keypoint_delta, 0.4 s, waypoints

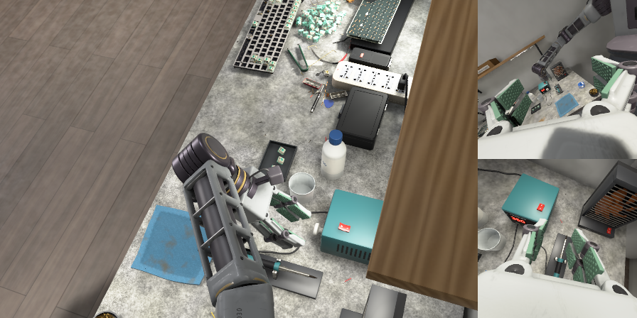R 25 884 463, 65 74 -17, -27 1 -96, 47. L -568 636 581, 84 7 -54, -54 20 -82, 112. Camera 1032, -7 81 58, 100 9 0

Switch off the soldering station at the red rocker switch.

R571487527498498520514498516 L501500500
